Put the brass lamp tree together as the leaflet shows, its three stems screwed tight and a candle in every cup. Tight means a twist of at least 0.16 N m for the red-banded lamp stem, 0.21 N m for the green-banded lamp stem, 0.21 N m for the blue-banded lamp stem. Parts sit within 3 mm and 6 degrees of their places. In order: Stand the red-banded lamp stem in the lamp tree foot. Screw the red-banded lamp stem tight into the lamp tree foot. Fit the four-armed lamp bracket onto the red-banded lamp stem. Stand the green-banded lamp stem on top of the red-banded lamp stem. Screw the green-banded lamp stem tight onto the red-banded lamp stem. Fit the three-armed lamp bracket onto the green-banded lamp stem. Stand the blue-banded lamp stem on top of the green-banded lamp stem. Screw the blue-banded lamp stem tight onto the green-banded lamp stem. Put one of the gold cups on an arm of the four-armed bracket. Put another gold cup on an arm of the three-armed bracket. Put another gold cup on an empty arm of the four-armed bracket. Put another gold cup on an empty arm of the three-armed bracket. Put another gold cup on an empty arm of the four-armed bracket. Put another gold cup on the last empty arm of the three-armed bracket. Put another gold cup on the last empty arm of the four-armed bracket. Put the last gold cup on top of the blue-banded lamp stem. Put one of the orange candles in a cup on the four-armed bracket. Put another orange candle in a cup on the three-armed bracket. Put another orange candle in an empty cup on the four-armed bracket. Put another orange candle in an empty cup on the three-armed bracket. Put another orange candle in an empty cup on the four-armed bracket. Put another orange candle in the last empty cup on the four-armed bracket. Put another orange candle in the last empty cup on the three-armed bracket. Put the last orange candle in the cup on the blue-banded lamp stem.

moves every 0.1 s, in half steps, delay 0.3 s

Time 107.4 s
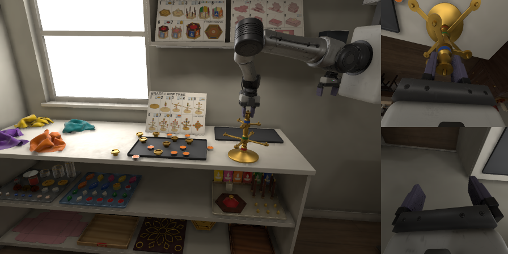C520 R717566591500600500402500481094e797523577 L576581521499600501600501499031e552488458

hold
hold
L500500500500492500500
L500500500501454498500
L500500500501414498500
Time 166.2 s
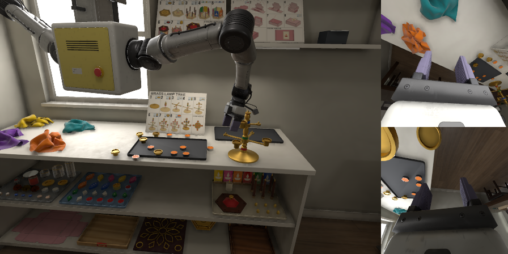C520 R540587494477597488544500410062e539487440 L315547602500600500595500532052e275452549

R404548548502458501500
R399552542500458500500
R398554535500458500500
R395554530500458500500
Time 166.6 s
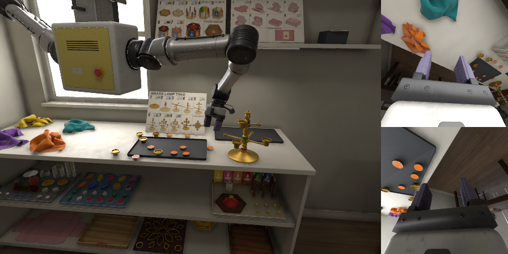C520 R520596507482597482570500429062e548501454 L315547602500600500595500532052e275452549

R395552524500460500500
R394554522500460500500e496604596
R393554517499462502500e482606597
R395554518500464500500
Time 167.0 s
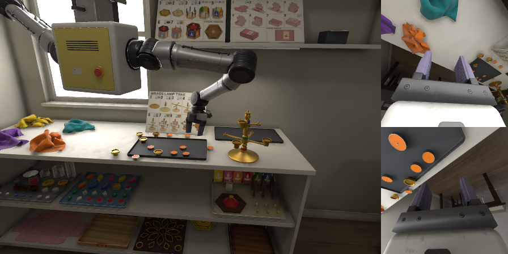C520 R500606513487597477587500450062e551522472 L315547602500600500595500532052e275452549

R392554513500468500500
R393552511502470501500
R404546510502476501500
R422538506500482500500
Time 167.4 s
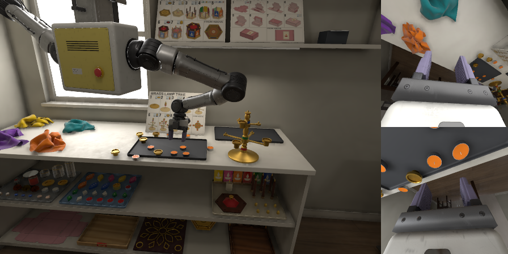C520 R475619517495597474598500478062e544546492 L315547602500600500595500532052e275453549

R451524503500488500500
R478510501
hold
hold
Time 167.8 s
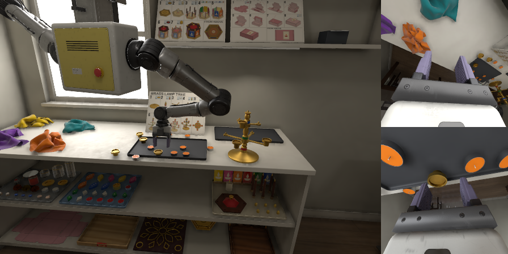C520 R459627518498597474600500492062e533561504 L315547602500600500595500532052e275453549

R500500500
R500506500
R501516498
R501524498
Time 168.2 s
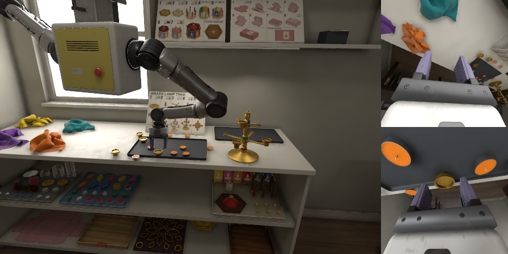C520 R458628519498597475600500493062e533562504 L315547602500600500595500532052e275453549

R500528500
R500524500
R500518500
R500510500
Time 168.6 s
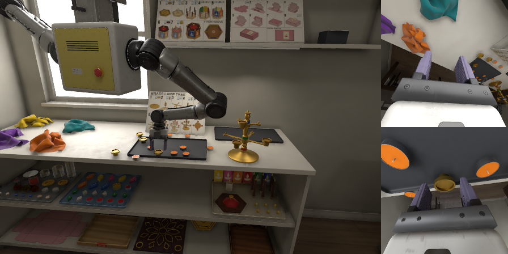C520 R458631518498597474600500493062e532563504 L315547602500600500595500532052e275453549

hold
hold
hold
R500500500500500500480
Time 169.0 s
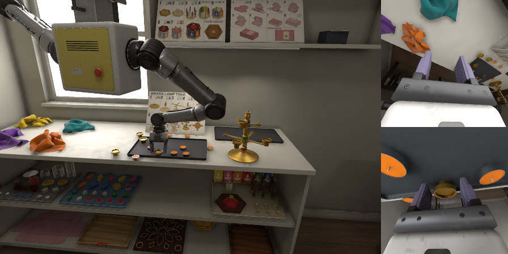C520 R458635518498597475600500493062e531564504 L315547602500600500595500532052e275453549

hold
hold
hold
hold
hold
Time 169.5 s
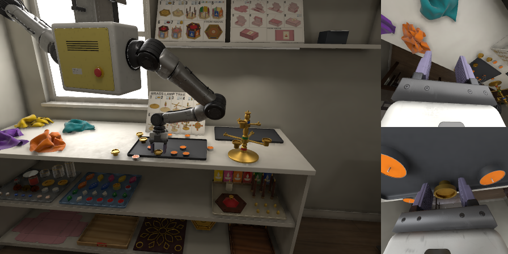C520 R458635518498597475600500493047e531564504 L315547602500600500595500532052e275453549

R502490501500500500495
R504472501
R522454509
R549440525
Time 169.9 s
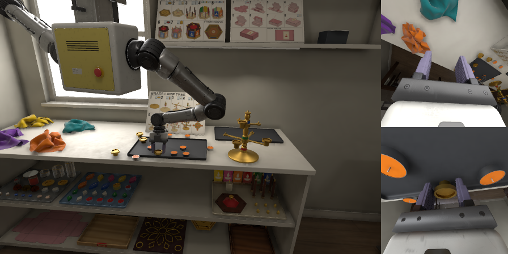C520 R458634518498597475600500493047e531563504 L315547602500600500595500532052e275453549

R577434536
R594434542
R601440544
R603444545
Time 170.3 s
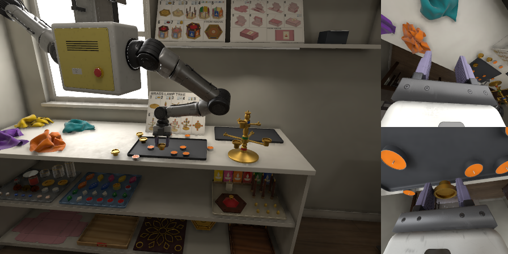C520 R470620524498597475600500493047e539553502 L315547602500600500595500532052e275453549

R608446544
R611448541
R612452537498504499500
R613456535498510499500
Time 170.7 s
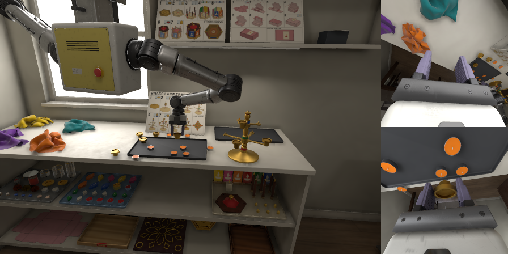C520 R489610532498597475600500493047e548536495 L315547602500600500595500532052e275453549

R614456532500518500500
R614456530501524498500
R615456528501530498500
R615456528500534500500
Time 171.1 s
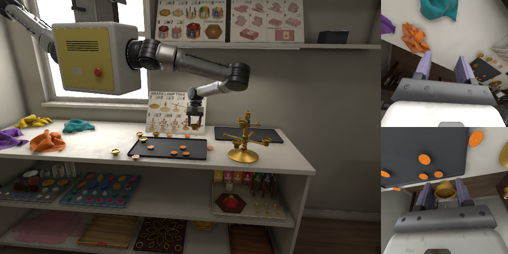C520 R513600540496597474599501486047e552524486 L315547602500600500595500532052e275453549

R616454526500536500500
R614454525501538498500
R615454521501540498500
R617456516500540500500
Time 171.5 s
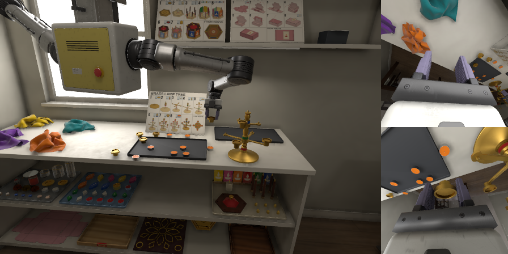C520 R541589546489597476591501459047e553517480 L315547602500600500595500532052e275453549

R618458506500540500500
R618462493499540497500e502486507
R614472473499538497500
R607484449499538497500
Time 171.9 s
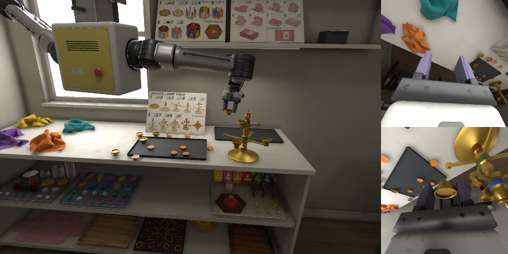C520 R563581549483597480577501437047e553515481 L315547602500600500595500532052e275453549

R591500423499534497500
R572514404501532498500
R551522403500526500500
R530524415500520500500
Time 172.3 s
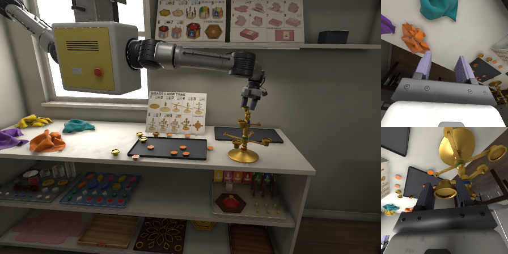C520 R587577536479597486555500416047e553513478 L315547602500600500595500532052e275453549

R515518444498512499500
R504510474
R501502496500500500500
hold
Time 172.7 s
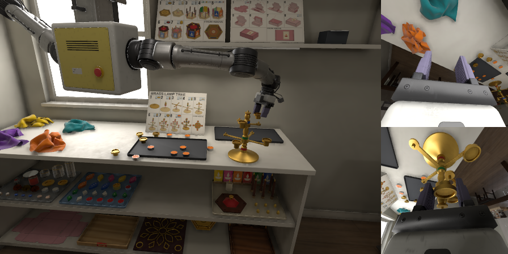C520 R593581521477597489544500410047e552510469 L315547602500600500595500532052e275453549

hold
R500504500
R498510499
R498514499
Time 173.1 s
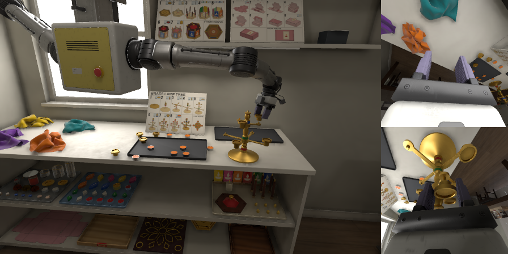C520 R593581520477597489544500410047e552510468 L315547602500600500595500532052e275452549

R500512500
R500512500
R500512500
R500512500
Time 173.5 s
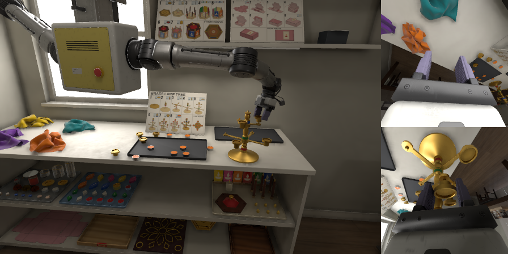C520 R593584520477597489544500410047e552511469 L315547602500600500595500532052e275452549

R500510500
hold
hold
hold
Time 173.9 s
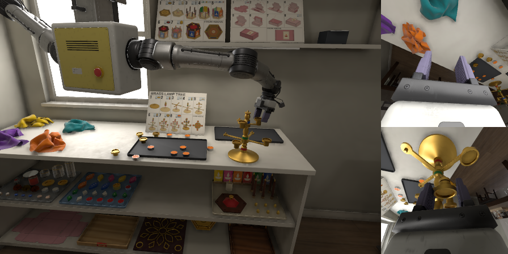C520 R593586520477597489544500410047e552511470 L315547602500600500595500532052e275452549

R500500500500500500515
hold
hold
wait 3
R499488502
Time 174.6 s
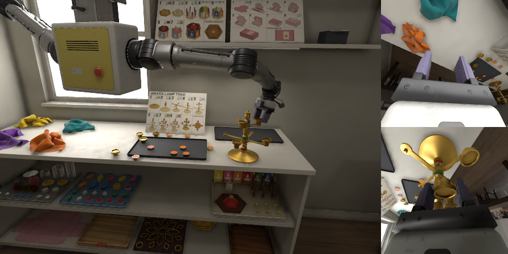C520 R593587520477597489544500410062e552511470 L315547602500600500595500532052e275452549

R498466506501498498500
R490452524501496498500
R473454554501494498500
R455472584501492496500
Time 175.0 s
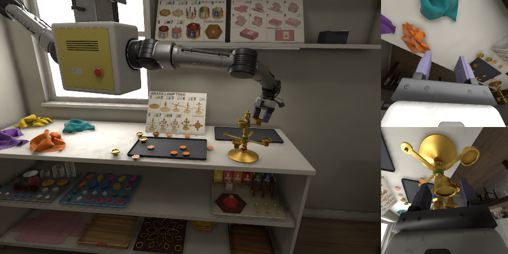C520 R593582521478597489545500411062e552510469 L315547602500600500595500532052e275452549

R442496599501492496500
R430514601503490497500
R424526597504488495500e505518554
R416534588504486495500
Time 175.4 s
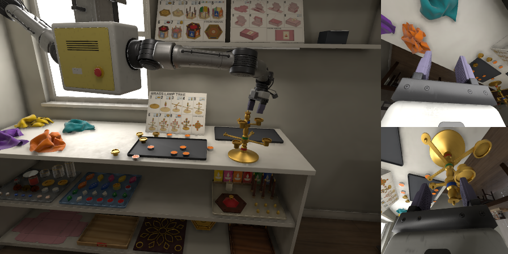C520 R584577536480597488549499413062e553512474 L315547602500600500595500532052e275452549

R407536577504486495500
R396540558504486495500
R389538541506486496500
R384536527506486496500
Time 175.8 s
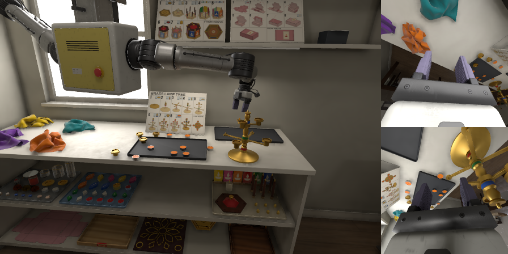C520 R567584555485598489557499418062e553516484 L315547602500600500595500532052e275453549

R381532515506486496500
R378528512506486496500
R378524512504486495500
R377522516504486495500e492522548
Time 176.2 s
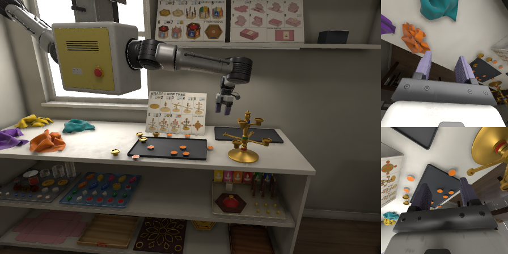C520 R542591562490599491565500424062e553520489 L315547602500600500595500532052e275453549

R377522522506486496500
R379526527506486496500
R382532530505486497500
R384538533505488497500
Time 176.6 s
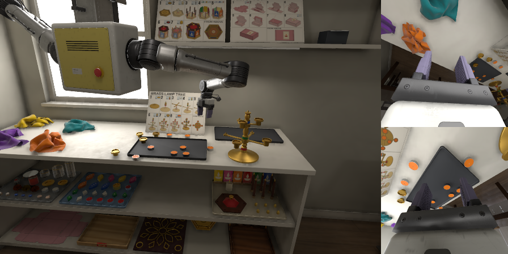C520 R513597567496600495574500432062e551526498 L315547602500600500595500532052e275453549

R387542534505488497500
R387548536505488497500
R389550537503490497500
R391554537503492497500
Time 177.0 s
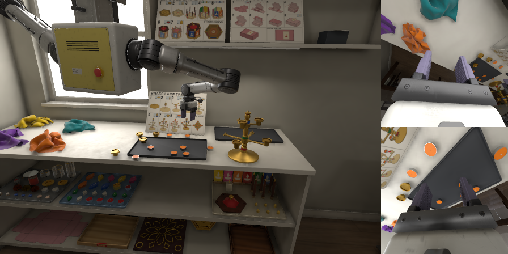C520 R491604573498600497579500439062e544537514 L315547602500600500595500532052e275453549

R393554538503494499500
R393556536
R393558536
R405554532
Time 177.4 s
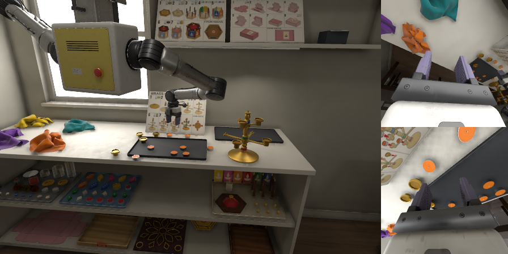C520 R468616581500600499583499444062e529550532 L315547602500600500595500532052e275453549

R422544525
R453528516
R480512508
hold
